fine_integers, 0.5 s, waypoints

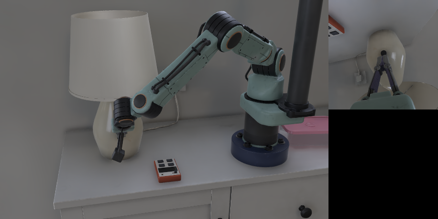R 417 15 119, 3 -77 -64, 100 4 0, 0. Camera 453 848 522, -17 -91 -38, -98 19 -2
41742,1500,11912,16620,17271,-7785,0

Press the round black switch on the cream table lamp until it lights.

41795,913,10698,16626,17277,-7776,0
